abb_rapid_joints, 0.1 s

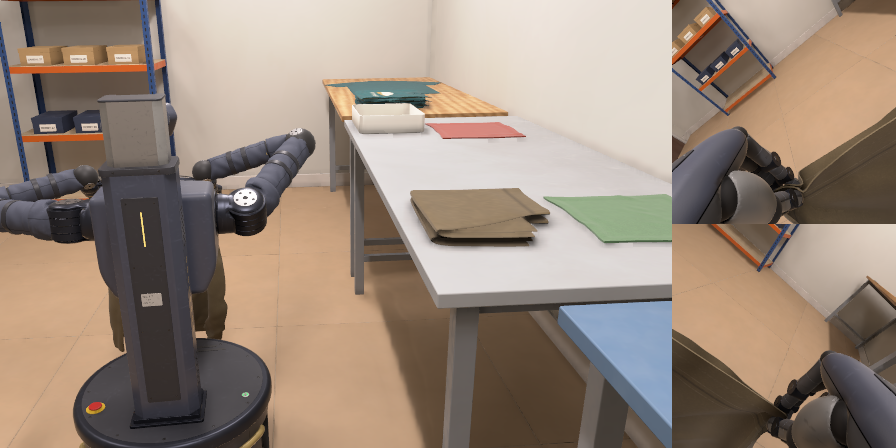R joints 118 34 -111 127 57 -77 100, 498 -83 600, 17 -1 -98, 98 0 17, 0, tips 17 39 125, 21 49 125, 8 50 127, -12 46 121, -27 88 110. L joints 86 68 -76 133 53 -78 67, 498 239 601, 18 0 -98, -98 0 -18, 0, tips 19 -40 125, 23 -54 126, 5 -48 126, -13 -47 121, -28 -49 109. Torso joints 231. Base. Camera -1480 -261 1230, 94 -12 -33, -14 -99 -1
T_ROB_R: MoveAbsJ [117.6,34.0,-110.5,127.2,57.4,-76.7,100.0], vmax, fine, tool0;
T_ROB_R: g_MoveTo 0.0;
T_ROB_R: Set_thumb [16.6,38.6,124.9];
T_ROB_R: Set_index [21.4,48.8,125.2];
T_ROB_R: Set_middle [8.3,50.1,126.9];
T_ROB_R: Set_ring [-12.2,46.4,121.3];
T_ROB_R: Set_little [-27.4,87.7,109.7];
T_ROB_L: MoveAbsJ [86.1,67.9,-76.2,132.6,52.8,-77.9,66.7], vmax, fine, tool0;
T_ROB_L: g_MoveTo 0.0;
T_ROB_L: Set_thumb [19.4,-40.1,125.3];
T_ROB_L: Set_index [22.6,-53.6,126.4];
T_ROB_L: Set_middle [4.8,-47.8,126.2];
T_ROB_L: Set_ring [-12.9,-47.3,121.2];
T_ROB_L: Set_little [-27.6,-48.8,109.3];
Set_torso [231.3];
Set_base [0.0,0.0,0.0];

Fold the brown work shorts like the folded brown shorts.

T_ROB_R: MoveAbsJ [117.2,33.8,-110.9,127.4,56.7,-76.6,100.6], vmax, fine, tool0;
T_ROB_R: Set_thumb [19.2,71.5,108.5];
T_ROB_R: Set_index [18.8,30.2,116.0];
T_ROB_R: Set_middle [5.4,38.2,120.4];
T_ROB_R: Set_ring [-12.3,47.3,121.1];
T_ROB_R: Set_little [-27.1,88.9,109.7];
T_ROB_L: MoveAbsJ [85.7,68.1,-76.7,132.8,52.0,-77.5,67.0], vmax, fine, tool0;
T_ROB_L: Set_thumb [19.1,-73.6,108.6];
T_ROB_L: Set_index [19.7,-34.4,117.9];
T_ROB_L: Set_middle [5.0,-38.2,120.6];
Set_torso [256.6];
